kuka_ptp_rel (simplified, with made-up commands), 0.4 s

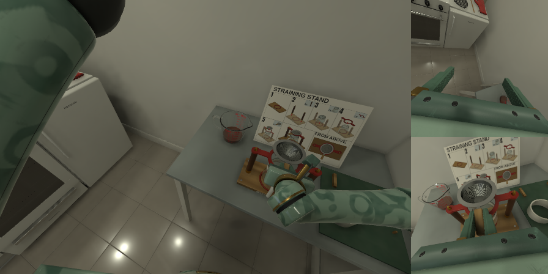R joints 62 44 -98 131 46 -132 -23, 433 -221 231, 79 -31 -53, -37 -93 0, 17. L joints 121 -23 64 138 50 125 -108, 310 456 572, 68 28 -67, 64 -67 37, 110. Torso joints 408. Base. Head 6 47. Camera 123 8 685, 68 7 -73, 10 -100 0

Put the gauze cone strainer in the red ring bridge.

R: PTP_REL {A1 -0.26, A2 0.16, A3 -1.09, A4 -0.84, A5 -1.82, A6 1.60, A7 -0.15}
R: GRIP(0.4)
L: PTP_REL {A1 0.00, A2 -0.05, A3 -0.03, A4 0.02, A5 -0.02, A6 0.00, A7 0.02}
